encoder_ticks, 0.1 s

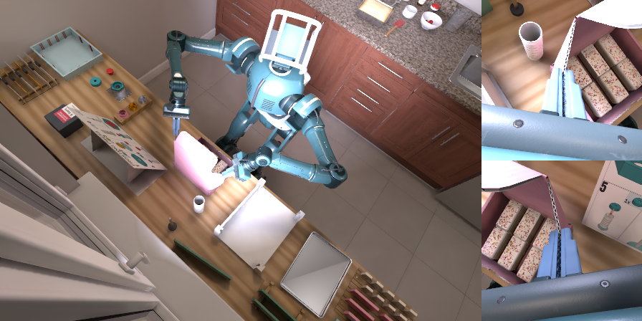R joints 95 47 -84 106 -95 59 14, 536 -99 235, 45 47 -76, 74 -67 3, 2. L joints 99 65 -88 120 -97 59 22, 496 193 235, 54 -37 -75, -59 -81 -3, 2. Torso joints 374. Base. Camera 887 500 1357, -39 -25 -89, -74 66 14
3128,2582,1088,3256,969,2715,2205,2,3173,2791,1049,3408,942,2717,2293,2,374,0,0,2048

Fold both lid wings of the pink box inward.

3118,2600,1094,3268,977,2698,2174,26,3169,2793,1050,3409,946,2709,2286,26,374,0,0,2048
